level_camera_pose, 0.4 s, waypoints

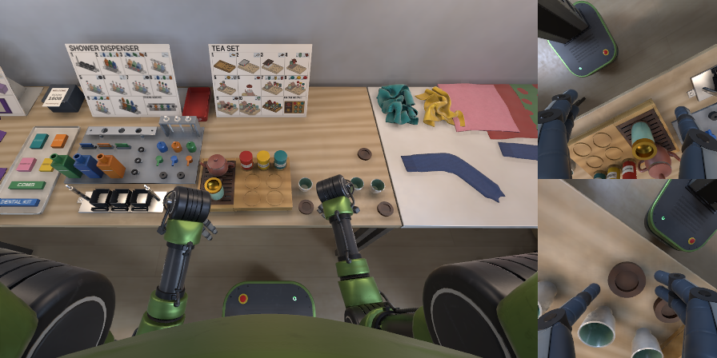R 236 861 345, 0 100 -1, -79 -1 -62, 74, tips 0 -46 146, 12 45 147, -12 45 147. L -232 728 244, 0 100 0, -82 0 57, 126, tips 0 75 145, 12 -74 146, -12 -74 146. Base. Head 0 62. Camera 1694, 0 88 47, 100 0 0
R559715336500600499421499438074t500500500i500500500m500500500 L442682311500600500418500557126t500500500i500500500m500500500 B500500500 E500500

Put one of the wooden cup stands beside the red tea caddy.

R559720336501600500421500438075i500501500 L442682311500600500417500556126t500501500 E496497
